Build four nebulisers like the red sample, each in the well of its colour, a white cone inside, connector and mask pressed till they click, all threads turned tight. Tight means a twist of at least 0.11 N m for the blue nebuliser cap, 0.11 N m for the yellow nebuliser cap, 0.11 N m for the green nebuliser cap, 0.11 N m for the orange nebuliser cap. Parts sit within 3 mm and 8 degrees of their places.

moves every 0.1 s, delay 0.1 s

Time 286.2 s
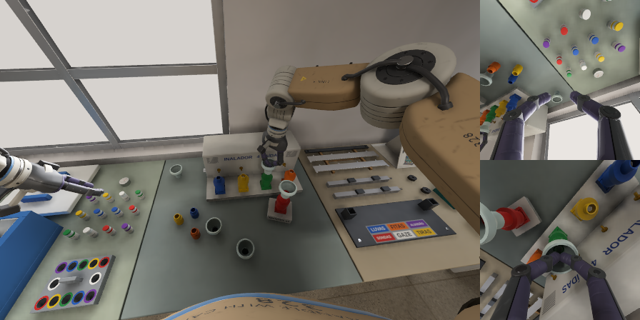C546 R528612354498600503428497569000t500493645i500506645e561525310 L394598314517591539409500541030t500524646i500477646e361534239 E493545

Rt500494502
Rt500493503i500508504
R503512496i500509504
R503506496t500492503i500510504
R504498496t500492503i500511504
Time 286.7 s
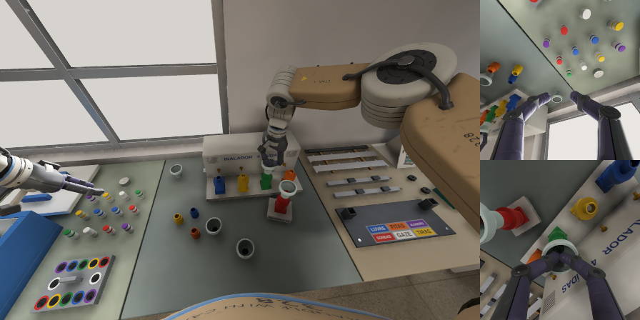C546 R528612354498600503428497569000t500492645i500506645e561525310 L394598314517591538409500541030t500524646i500477646e361534239 E493545

R504492496t500492503i500512504
R501486496499499499500t500492503
R496479493500496499500i500509503
R491476489502491498500t500500499i500502500
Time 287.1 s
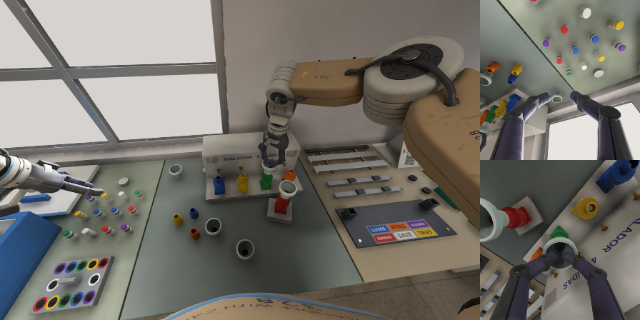C546 R528608353499600501427499568014t500485648i500515649e560521308 L394598313517591538409500541030t500524646i500477646e360534237 E493545

R483486482504481497500t500504498i500495498e491483494
R475500476505473496500t500500498i500499498e488488494
R470509474506469497500t500487499i500511498e486495496
R467513472507466497500e484498496
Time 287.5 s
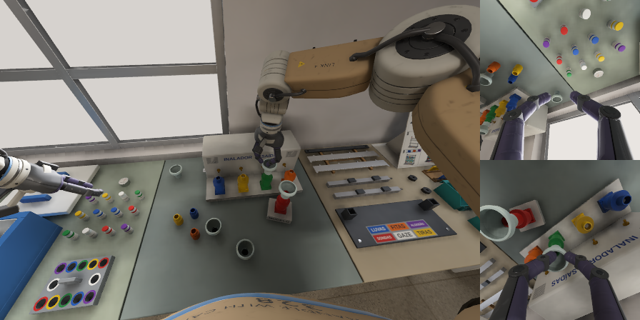C546 R519605345503600508409499542013t500485646i500514647e556516306 L394598313517591538409500541030t500524646i500477646e361534238 E493545

R467515470508465498500e484499496
R467515470508465500500e485500496
R468514471508465501500
R468514472508465502500
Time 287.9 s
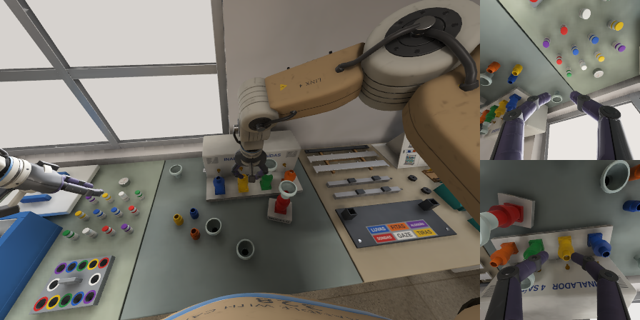C546 R504612333498598521400500491037t500473646i500526647e550515304 L394598313517591538409500541030t500524646i500477646e361534238 E493545

R467515471508465503500
R468515471507464504500
R468515472507464505500e496516504
R469515473506465506500
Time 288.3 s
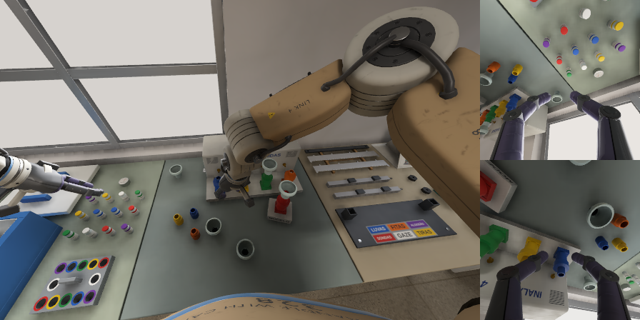C546 R489618321481595526419500441037t500473646i500527647e546519304 L394598313517591538409500541030t500524646i500477646e361534238 E493545

R469515473505465507500e500523506
R468514474505465508500e502528507
R468514474504464508500
R469514476503466508500e503530505
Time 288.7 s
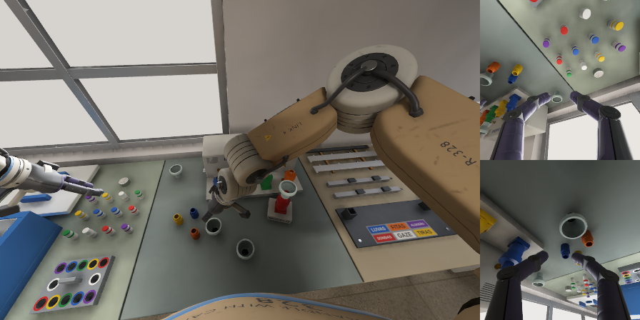C546 R474625310460590517461500408037t500473646i500527647e545529306 L394598313517591538409500541030t500524646i500477646e361534238 E493545

R474514479502471508500
R480514484501477506500e499527501 Le500500501
R489513490500486504500e498524500
R496512496500494502500e501519500
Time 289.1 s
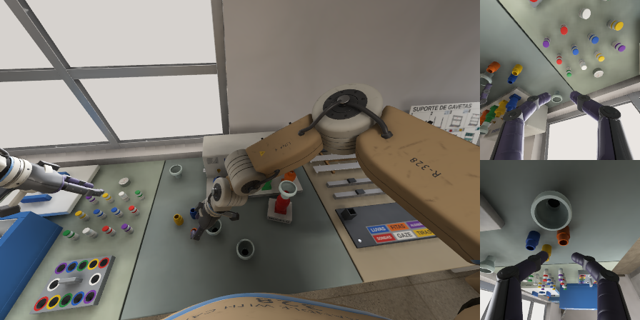C546 R463632301448585501499501400037t500473646i500527647e545541307 L394598313517591539409500541030t500524646i500477646e361534238 E493545

R500508498
R501504499
hold
R502500499
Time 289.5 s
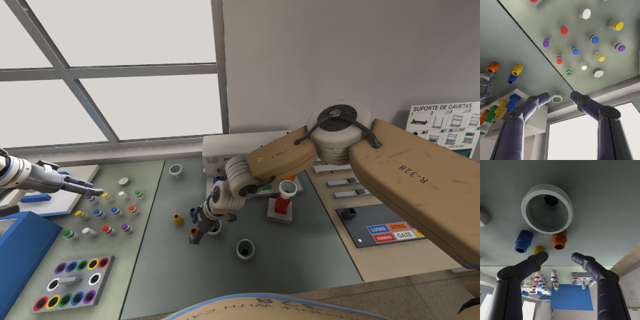C546 R462636301447585499503501400037t500473646i500527647e545544307 L394598313517591538409500541030t500524646i500477646e361534238 E493545

hold
hold
R499502500
R498506500499501500500
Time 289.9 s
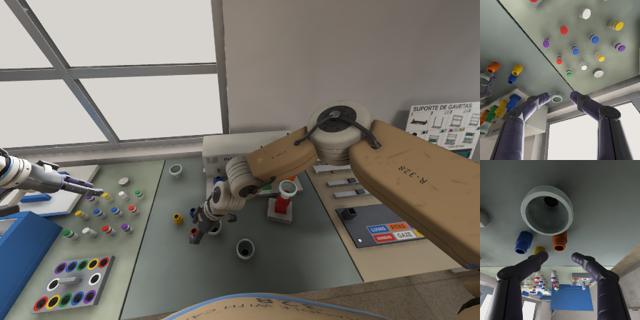C546 R462636301447585499502501400037t500473646i500527647e545545307 L394598313517591538409500541030t500524646i500477646e361534238 E493545

R499509499
R500510499t500505500i500496500e499514498
R501509499t500506498i500492498e500515498
R501506500t500504500i500496500e502512499
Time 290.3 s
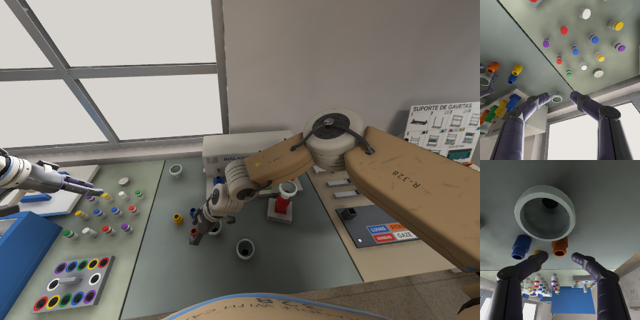C546 R461641301447585499502499400033t500475646i500525646e545550306 L394598313517591538409500541030t500524646i500477646e361534238 E493545

R501503499t500507498i500490497e500507499
Rt500499501i500501501
hold
Rt500503501i500499502
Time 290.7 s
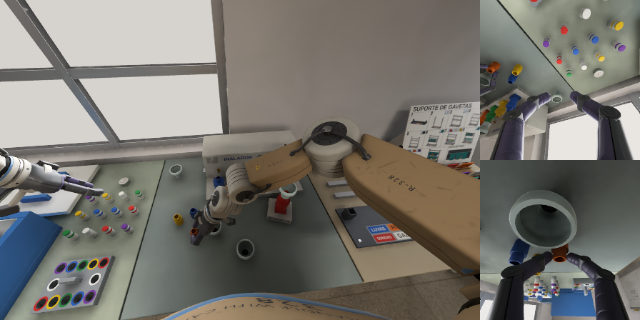C546 R461642301447585499502500400023t500479645i500519645e545552306 L394598313517591538409500541030t500524646i500477646e361534238 E493545

Rt500504500
Rt500505500i500495500
Rt500505500i500494500
Rt500504499i500493498
